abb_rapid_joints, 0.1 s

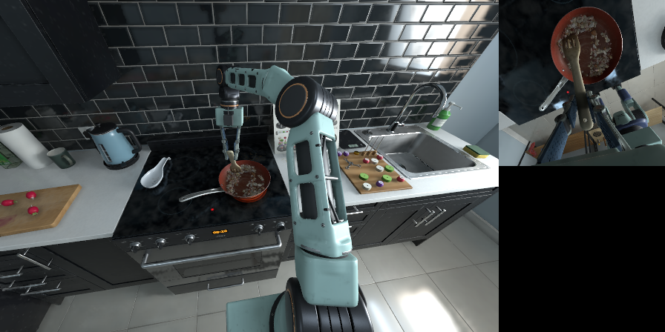R joints 11 47 42 61 -21 93 35, 565 115 234, -25 5 -97, -18 -98 -1, 23. Torso joints 442. Base. Camera 3 123 670, 74 -11 -67, -14 -99 0
MoveAbsJ [11.3,47.3,42.0,61.0,-20.8,93.4,35.2], vmax, fine, tool0;
g_MoveTo 22.6;
Set_torso [442.1];
Set_base [0.0,0.0,0.0];

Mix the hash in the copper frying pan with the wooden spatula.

MoveAbsJ [9.8,47.5,42.8,60.9,-19.5,96.2,34.4], vmax, fine, tool0;
g_MoveTo 0.0;
Set_base [0.0,-0.1,0.0];
